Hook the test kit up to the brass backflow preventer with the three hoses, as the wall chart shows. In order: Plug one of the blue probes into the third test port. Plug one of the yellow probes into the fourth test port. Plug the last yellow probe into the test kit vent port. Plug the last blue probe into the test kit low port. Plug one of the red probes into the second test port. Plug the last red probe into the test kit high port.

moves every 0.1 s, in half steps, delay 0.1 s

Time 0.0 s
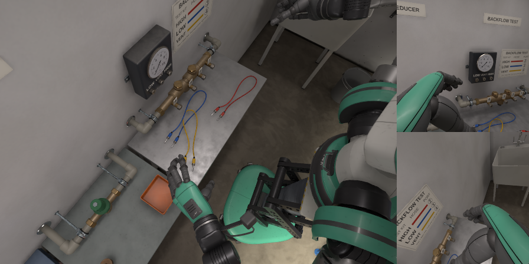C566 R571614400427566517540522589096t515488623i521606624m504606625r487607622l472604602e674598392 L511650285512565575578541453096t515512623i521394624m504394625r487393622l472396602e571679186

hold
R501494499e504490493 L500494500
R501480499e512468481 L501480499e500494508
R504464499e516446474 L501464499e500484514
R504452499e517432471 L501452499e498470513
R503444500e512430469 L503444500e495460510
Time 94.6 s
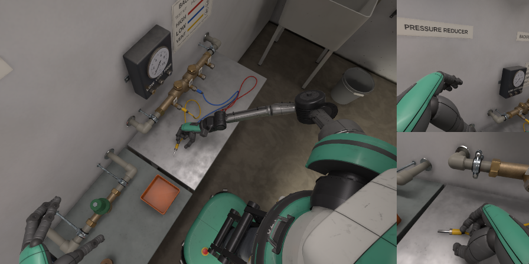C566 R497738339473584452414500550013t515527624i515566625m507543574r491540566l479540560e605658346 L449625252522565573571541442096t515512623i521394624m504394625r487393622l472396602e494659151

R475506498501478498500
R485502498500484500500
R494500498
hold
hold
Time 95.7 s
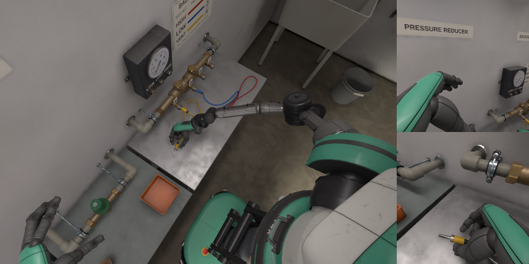C566 R493741340480584450407500538013t515527624i515566625m507543574r491540566l479540560e599662344 L449625252522565573571541442096t515512623i521394624m504394625r487393622l472396602e494659151

R500510500
R500510500e494502498
R502510501e494502498
R500510500e496504495
R500512500e497508493
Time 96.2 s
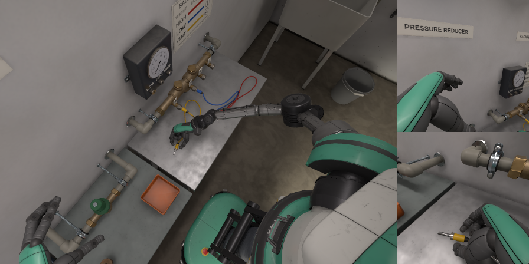C566 R492743340479584450408500538012t515527624i515565625m507543574r491540566l479540560e598663343 L449625252522565573571541442096t515512623i521394624m504394625r487393622l472396602e494659151

R501498498e502500501
R503498499i500502500e502498504
Ri500501500e502498501
hold
hold
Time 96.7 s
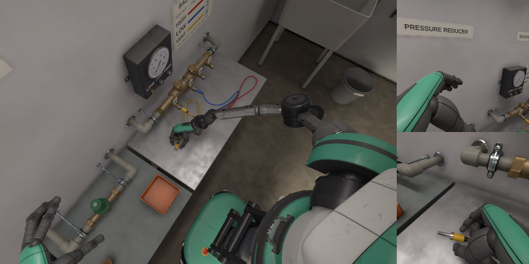C566 R492743340480584450407500538013t515527624i515566625m507543574r491540566l479540560e598663343 L449625252522565573571541442096t515512623i521394624m504394625r487393622l472396602e494659151

hold
R501502498t500505500i500496500
R500506500
R500506500i500496500
Rt499504500i500495500
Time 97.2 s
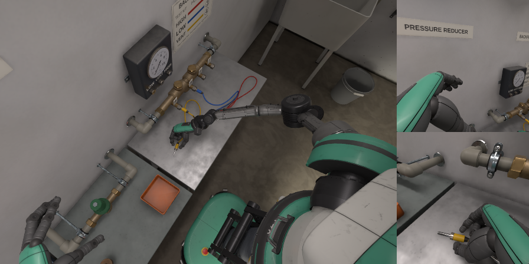C566 R492743340479584450408500538008t516530624i515564625m507543574r491540566l479540560e598663343 L449625252522565573571541442096t515512623i521394624m504394625r487393622l472396602e494659151

Rt499504500i500495500
Rt499504500i500495500
Rt499505500i500494500
Rt499501499i500498499
Rt500506498i501493498m500500499r500500499l500500499
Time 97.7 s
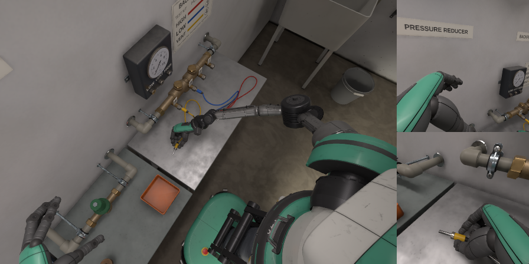C566 R492743340479584450408500538003t516534625i515559626m507543574r491540566l479540560e598663343 L449625252522565573571541442096t515512623i521394624m504394625r487393622l472396602e494659151

Rt500512496i502489496m500500497r500500497l500500497
Rt501515495i503486495
Rm500500497r500500497
R503502499t500515495i502486495m500500497r500500497l500500498
R501492498m500500497l501500498
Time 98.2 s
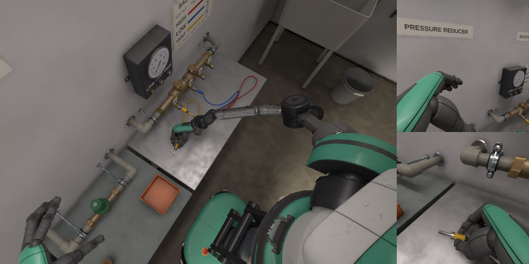C566 R492744340479584450408500538001t516535624i517558626m507543571r491540563l479540557e598663343 L449625252522565573571541442096t515512623i521394624m504394625r487393622l472396602e494659151

R500476500m500500497r499500497l501501498
R499450502t500510497i501490496m500500497r499500497l500501498
R502428504500502500500t501506498i501494498m500500497l500500498
R504410505498508499500m500500497r500501498l500500498
R504400505497514498500t501508498i502492498m500501498l500501498e529438533
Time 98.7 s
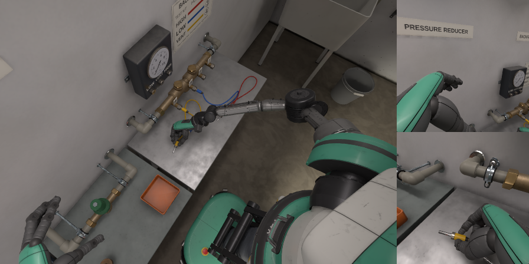C566 R493732340479584450408500539002t515535624i516559625m507544566r490540559l479540554e603655348 L449625252522565573571541442096t515512623i521394624m504394625r487393622l472396602e494659151

R506400506494520498500t501510497i502490497m500501498r500501498e532440528
R507406507492528497500t501511497i502489496r500501498e536454518
R508414510490534496500t501512496i501487495m500501498l500501499e537468509
R507418512489538495500t501514496i501486495r500501499e532472506
R510426511489538495500t502514495r500501499
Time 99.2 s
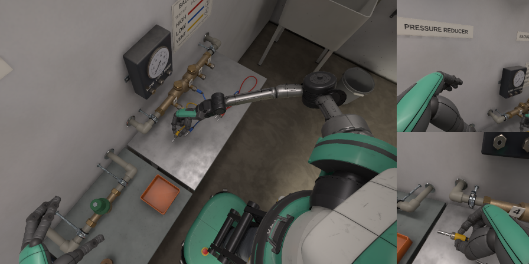C566 R494707342469582452420505560002t515535624i516558625m507545563r490542557l478542551e612643353 L449625252522565573571541442096t515512623i521394624m504394625r487393622l472396602e494659151

R509432513490538494500
R510440514490538494500r499501499
R510444514490538496500
R511450516490538496500
R511454516490538496500
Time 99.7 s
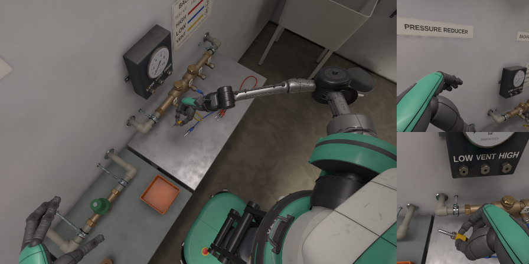C566 R497690346456579457445514582001t514536624i516558626m507545563r490543556l478542551e617638353 L449625252522565573571541442096t515512623i521394624m504394625r487393622l472396602e494659151

R511460516492538495500
R511466516490538494500
R509468515490538494500
R508472517492536495500
R508476517492536495500t504513496
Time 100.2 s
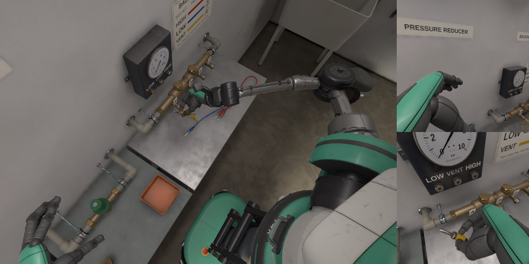C566 R499681351446578467477524594001t514536624i516558626m507545563r489543556l478542551e616637354 L449625252522565573571541442096t515512623i521394624m504394625r487393622l472396602e494659151

R508480517490538496500
R508482517490538496500
R505486518492538495500e476498504
R503490518492538495500t501508497
R502492515490536494500t499496502i499504502m499498512r501497510l501497509
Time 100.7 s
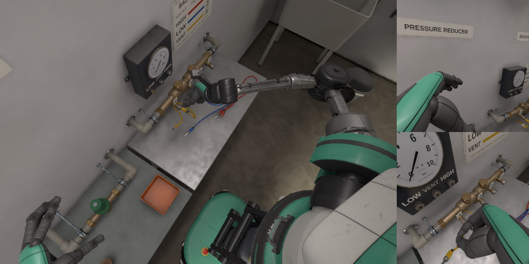C566 R501676356440577481512533594000t516541622i517552624m507545563r489543556l478542551e611637354 L449625252522565573571541442096t515512623i521394624m504394625r487393622l472396602e494659151

R501494513492530495500t499499502i499501502
R500496507i500500502l501498507
Rt500503501i500496500
Rt500501500i500497499
Rt501506498i502492497m500500499r500501500l500500499
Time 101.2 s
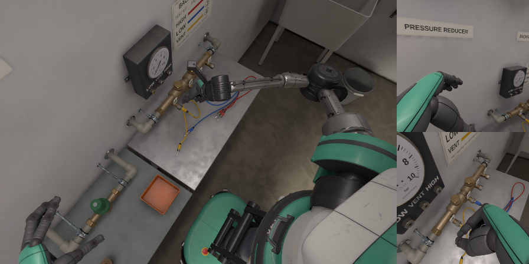C566 R501675358439578487528537589000t515540625i516553626m506543574r490540566l479539560e607638354 L449625252522565573571541442096t515512623i521394624m504394625r487393622l472396602e494659151

R500500500500498500500t501504498i501496498
R499502497502494501500t500497499i499507500l500499500
R499506494503486502500t500491500i498515501m500500501l500500501
R500512493505480503500t500489500i498518501
R498516492507474504500i499512500
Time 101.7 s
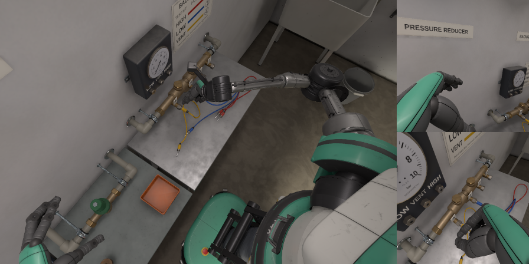C566 R501676358439578484521535591002t515534624i516558625m506543574r490541566l479539559e610638354 L449625252522565573571541442096t515512623i521394624m504394625r487393622l472396602e494659151

R498520489508468503500
R497526486510466504500
R495530485508464505500
R495536485508464505500
R495538485508464505500
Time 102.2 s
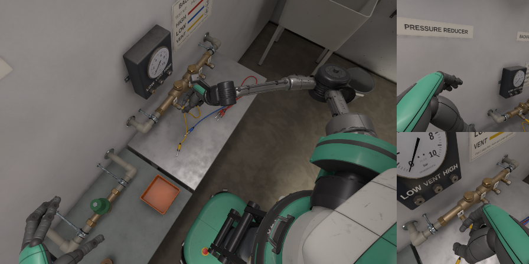C566 R500683354443577472492528596012t515527624i516566625m506543575r490541566l479539560e615638354 L449625252522565573571541442096t515512623i521394624m504394625r487393622l472396602e494659151

R495542482508466505500
R495544482508466505500
R495548482510466504500
R495550485510464504500
R495550482508464505500
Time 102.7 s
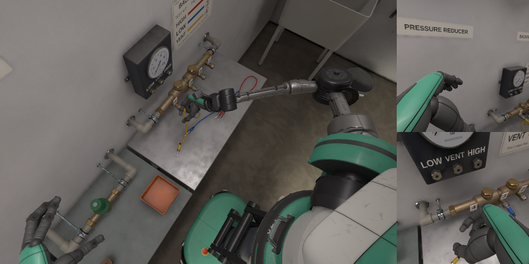C566 R499695349451578462461519590013t515527624i516566625m506543575r490541566l479539560e617641353 L449625252522565573571541442096t515512623i521394624m504394625r487393622l472396602e494659151

R495552482507466504500
R493554481507466504500
R495556482508466505500e484510499
R495556482510464504500
R495556485510464504500
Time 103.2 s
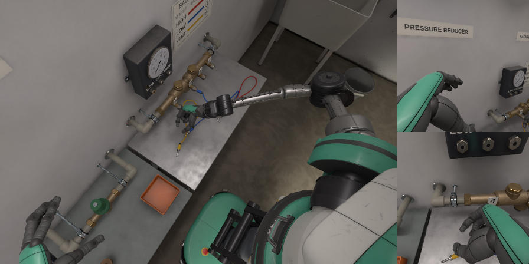C566 R497710344462580454433510574013t515527624i516566625m506543575r490541566l479539560e613644352 L449625252522565573571541442096t515512623i521394624m504394625r487393622l472396602e494659151

R495556485508464505500
R495556485508466505500
R496558488510468504500
R496562491508472503500
R496562491505478503500
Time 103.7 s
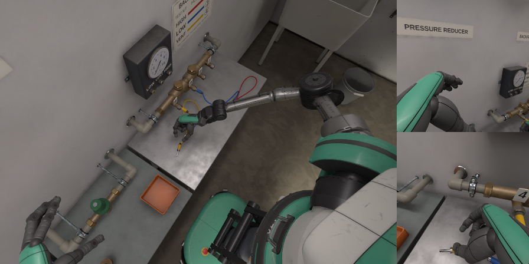C566 R496725340474583450414503550013t515527624i516566625m506543575r490541566l479539560e605647352 L449625252522565573571541442096t515512623i521394624m504394625r487393622l472396602e495659151

R498560492505484503500
R502550494503490502500
R500536496
R499520497
R500506500
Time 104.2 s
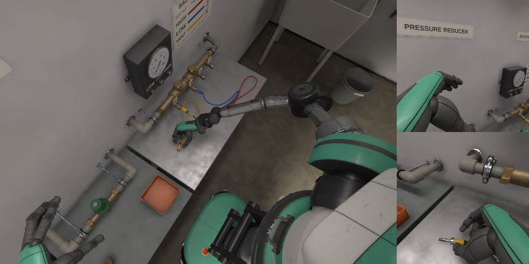C566 R496738339478584450409500541013t515527624i516566625m506543575r490541566l479539560e601656348 L449625252522565573571541442096t515512623i521394624m504394625r487393622l472396602e494659151

hold
hold
hold
R499500502500498500500
R497502501500494500500
R497506501500492500500
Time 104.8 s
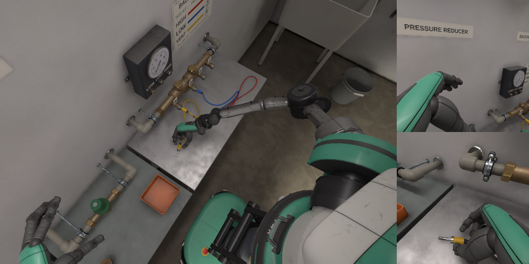C566 R496739339478584450409500540013t515527624i516566625m506543575r490541566l479539560e601656347 L449625252522565573571541442096t515512623i521394624m504394625r487393622l472396602e494659151

R497508501500492500500
R497510501501492498500
R498510499
R500510500
R500510500
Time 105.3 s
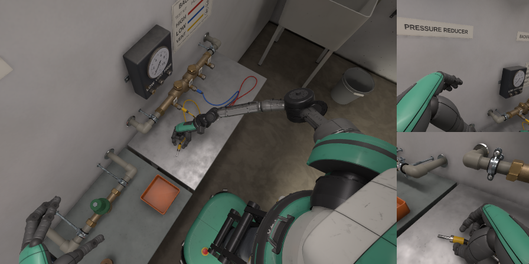C566 R495741339482584449406501535013t515527624i516566625m506543575r490541566l479539560e599659345 L449625252522565573571541442096t515512623i521394624m504394625r487393622l472396602e494659151

R500510500
R500510500
R500510500
R500510500
R500500500i499501500
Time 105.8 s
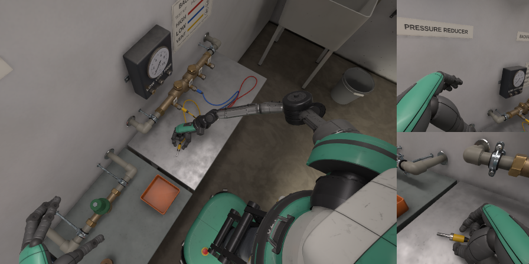C566 R495743339481584449406500535013t516527625i516565625m506543575r490541566l479539560e599661344 L449625252522565573571541442096t515512623i521394624m504394625r487393622l472396602e495659151

R501498498
hold
hold
hold
hold
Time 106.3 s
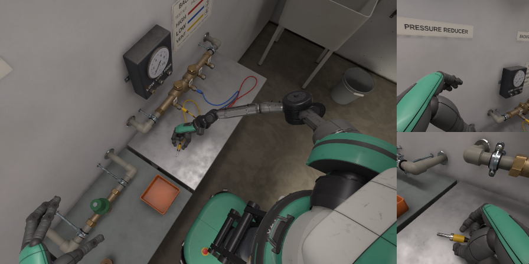C566 R495743339482584449406501535013t515527624i515566625m506543575r490541566l479539560e599661344 L449625252522565573571541442096t515512623i521394624m504394625r487393622l472396602e495659151

R502508501t500504500i500498500
R502514501t500506500i500496500
R503514499
Rt499506499i500496500
Rt498505499i500496500
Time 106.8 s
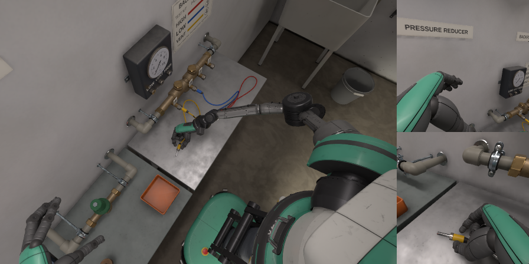C566 R495743339481584449406500535007t517532625i516563625m506543575r490541566l479539560e598662344 L449625252522565573571541442096t515512623i521394624m504394625r487393622l472396602e495659151

Rt498505500i500496500
Ri500495500
Rt499504500i500495500
Rt499502499i500497499
Rt500511496i502487496m500500498r500500499l500500499
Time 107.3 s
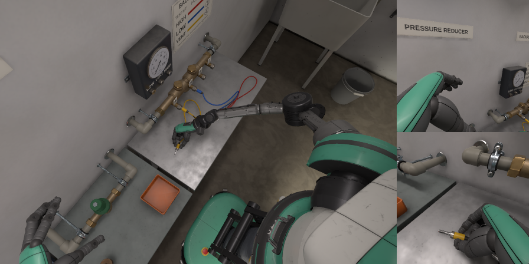C566 R494743340480584450406499535002t516535625i516561626m506543575r490541566l479539560e599662344 L449625252522565573571541442096t515512623i521394624m504394625r487393622l472396602e495659151

Rt501520493i503479492m500500497r500500497l501500497
Rt502526490i504474489
Rt501525490m500500497r500500497
Rm500500497r499500497l501500497
R507510497m500500497
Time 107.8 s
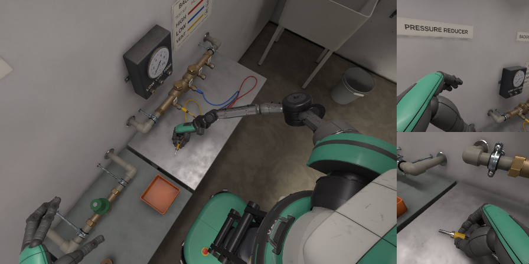C566 R494743339480584449406499535000t516538624i516560626m506544570r490541562l479539556e599662344 L449625252522565573571541442096t515512623i521394624m504394625r487393622l472396602e495659151

R507504497m500500497r500500497
R505496496m500500497r500501497l500500498
R504488498
R500484500t502522491i504477491m500500497r500501497l500500498
R500490500t501515494i503483494m500500497l500501498
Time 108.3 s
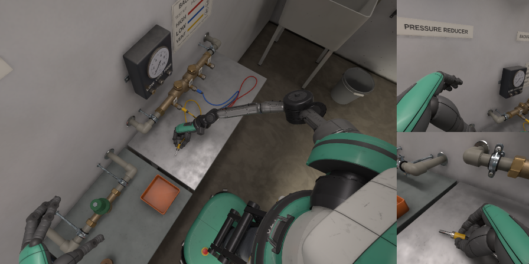C566 R495742339482584449406501535000t516537624i517559626m506544567r490541558l479539553e600660345 L449625252522565573571541442096t515512623i521394624m504394625r487393622l472396602e494659151

Rt500511496i501488496r500501498
Rm500501498
Rm500501498r499501499l500501499
Rr499501499
R500502500t501511497i501489497l500501499
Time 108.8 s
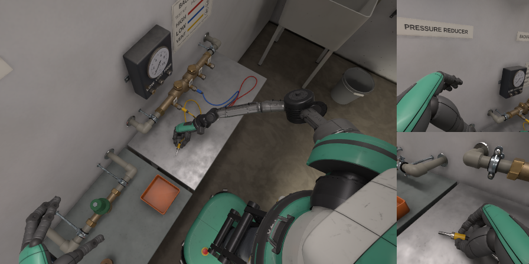C566 R495741339482584449406501535001t515536624i516559626m506545563r490542556l478541551e600660345 L449625252522565573571541442096t515512623i521394624m504394625r487393622l472396602e494659151

R500506500t501509497i501490497
R500512500t501509498
R500516500t501508498i501491497m500500501r500500501l500500501
R500514500
R503512499
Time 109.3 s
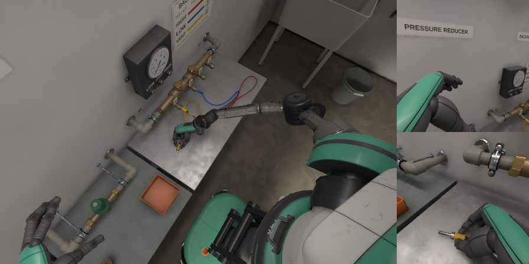C566 R495743339481584449406500535002t516535625i516559626m506545563r490543556l478542551e599661344 L449625252522565573571541442096t515512623i521394624m504394625r487393622l472396602e494659151

R504506498500500500500t500511497i502491497
R502494497t500512496i502490496
R501482498t500512496i502488496
R499474502t500511496m500500499r500501499l501500499
R502480501t500507498i501492498
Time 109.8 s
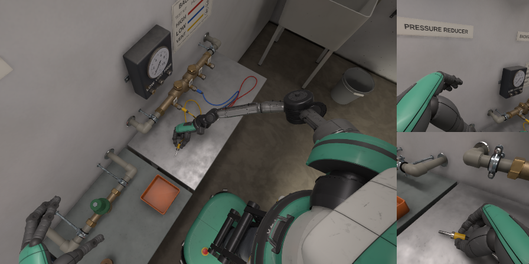C566 R495741339481584449406500535001t515537624i516560626m506545563r490543556l478542552e600659345 L449625252522565573571541442096t515512623i521394624m504394625r487393622l472396602e494659151

R501488498m500500501r500500501l501500500
Rl501500501
Rm500499502r500499502l501499502
hold
R500500500500502500500t500510497i501489497
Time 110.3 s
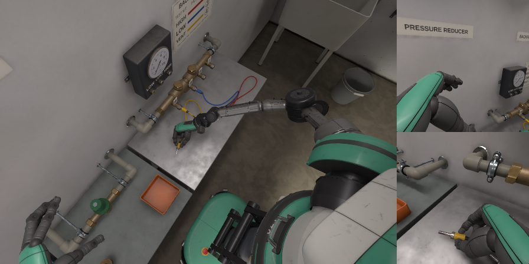C566 R495739339481584449406500535001t515536625i516560626m506544565r490542558l479541553e600659346 L449625252522565573571541442096t515512623i521394624m504394625r487393622l472396602e494659151

R503498499500508500500t501512496i502487496m500501500r500500499l500501499
R503496499500514500500m500501499
R504494498500518500500t501513496r500501498e498466518
R506496499501520498500m500500499l500500499e498468518
R505494496500520500500m500500499
